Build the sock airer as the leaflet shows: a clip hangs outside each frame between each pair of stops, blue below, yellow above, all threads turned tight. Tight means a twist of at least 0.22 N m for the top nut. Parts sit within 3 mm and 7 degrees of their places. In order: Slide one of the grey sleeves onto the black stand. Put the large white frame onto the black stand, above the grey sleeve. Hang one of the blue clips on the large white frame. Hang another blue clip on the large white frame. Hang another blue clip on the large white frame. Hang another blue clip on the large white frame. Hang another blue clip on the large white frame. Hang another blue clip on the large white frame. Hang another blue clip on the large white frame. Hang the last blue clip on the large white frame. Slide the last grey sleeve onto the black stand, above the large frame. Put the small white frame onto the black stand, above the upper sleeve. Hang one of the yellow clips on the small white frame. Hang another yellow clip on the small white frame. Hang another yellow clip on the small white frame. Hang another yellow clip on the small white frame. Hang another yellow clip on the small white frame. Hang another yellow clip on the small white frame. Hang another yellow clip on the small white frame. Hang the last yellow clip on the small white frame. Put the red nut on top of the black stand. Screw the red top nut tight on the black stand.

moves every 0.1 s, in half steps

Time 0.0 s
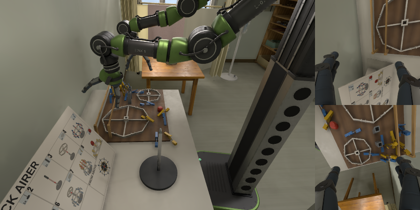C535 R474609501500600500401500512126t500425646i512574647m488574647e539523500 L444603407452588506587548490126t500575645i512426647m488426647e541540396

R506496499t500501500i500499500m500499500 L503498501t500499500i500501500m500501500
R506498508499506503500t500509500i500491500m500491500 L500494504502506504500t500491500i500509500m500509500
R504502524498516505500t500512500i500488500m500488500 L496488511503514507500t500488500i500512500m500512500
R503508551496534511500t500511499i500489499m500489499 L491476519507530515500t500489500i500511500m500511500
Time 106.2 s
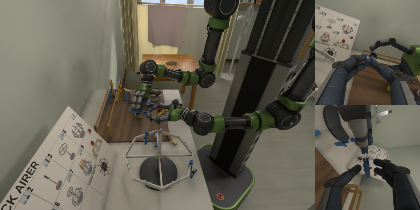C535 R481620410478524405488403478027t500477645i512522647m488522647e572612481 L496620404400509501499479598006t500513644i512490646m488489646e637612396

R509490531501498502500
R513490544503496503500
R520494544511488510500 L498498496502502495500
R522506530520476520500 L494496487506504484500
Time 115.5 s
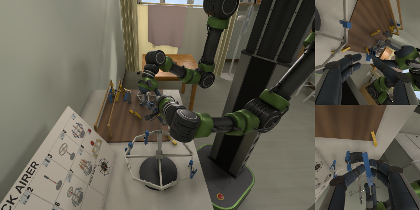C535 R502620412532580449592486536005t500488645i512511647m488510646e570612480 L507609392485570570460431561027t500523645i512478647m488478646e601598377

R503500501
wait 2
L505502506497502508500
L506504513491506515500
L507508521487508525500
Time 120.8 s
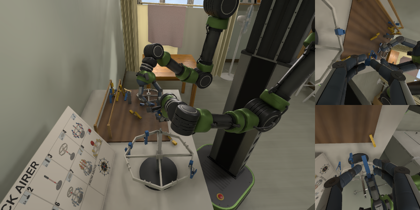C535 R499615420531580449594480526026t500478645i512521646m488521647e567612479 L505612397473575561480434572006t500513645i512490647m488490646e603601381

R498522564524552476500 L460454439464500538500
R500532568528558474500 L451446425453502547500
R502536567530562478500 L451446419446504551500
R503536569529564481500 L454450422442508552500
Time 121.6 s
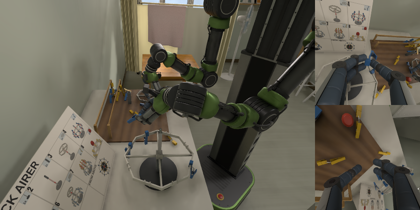C535 R498627442515589458580464452026t500478645i512521646m488521647e575612482 L489598372434573520512484598005t500513645i512490647m488490646e596595375

R504538568530566504500 L469472435440522542500t500495498i500508497m500502499
R503538569532566508500 L471474436439526540500
R504538568533564514500 L473476440438528539500
R504538568532562518500 L476480441439530536500
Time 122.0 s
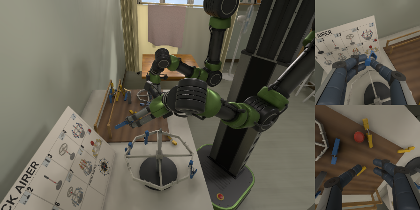C535 R498634456495597475551481416026t500478645i512521646m488521647e582611485 L483592359418557506527529592006t500513645i512490647m488490646e594593373

R504540568533560525500 L478484442439532534500
R504540566533558529500 L481486443439536530500
R503538565534554533500 L483488446438538528500
R504534557529546531500 L486492449439540525500
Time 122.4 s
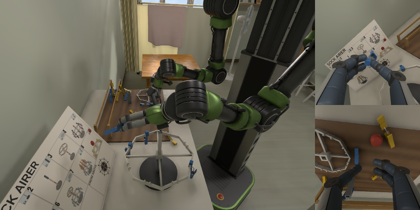C535 R497641468473596499520505402026t500478645i512521646m488521647e590610489 L479590349410543507536565567006t500513645i512490647m488490646e592591370

R503526547525536526500 L489494450438540523500
R502516530514524518500 L490496454438542519500
R502508514509512509500 L494500457437544515500
L496502458438546513500t500494498
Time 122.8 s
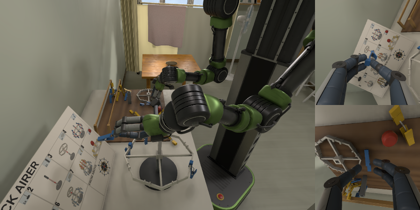C535 R497644473464593512506515401026t500478645i512521646m488521647e592609492 L476590341408536516539588528006t500513645i512490647m488490646e590588367

L499506459439548510500t500493498i500509496m500503499
L501508462440548507500i500510496m500504499
L502510466440550503500
L506512469441550500500
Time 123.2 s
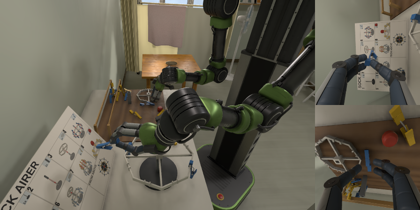C535 R497644473464593512506515401026t500478645i512521646m488521647e592609492 L476592334413541529537591483005t500513645i512490647m488491646e588584363

L508514470442550498500t500492497m500503499
L512518473442550493500
L513520475443552490500
L514524478443552486500
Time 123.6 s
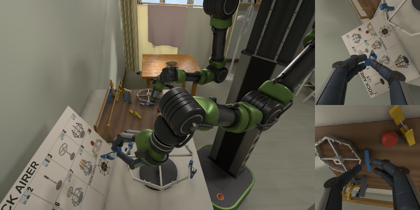C535 R497644473464593512506515401026t500478645i512521646m488521647e592609492 L478595330426555538529577443005t500513645i512490647m488491646e585580361

L516524482444552483500
L519528485445552481500
L522530486446552478500
L523532488447550475500
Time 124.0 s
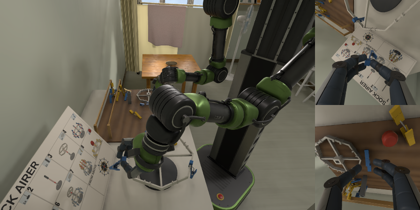C535 R497644473464593512506515401026t500478645i512521646m488521647e592609492 L482601326446576537513551415005t500513645i512490647m488491646e582577361

L525536491448550473500
L528540494450550468500
L530542498451548465500
L533546500452548462500
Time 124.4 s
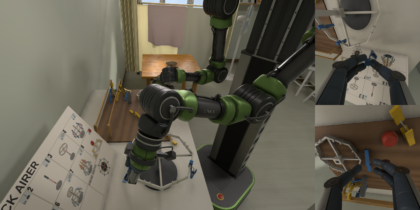C535 R497644473464593512506515401026t500478645i512521646m488521647e592609492 L487609325472593524493523403005t500513645i512490647m488491646e579576364

L537552503452546462500
L539556509457542462500
L540560517464534468500
L533554520474524477500
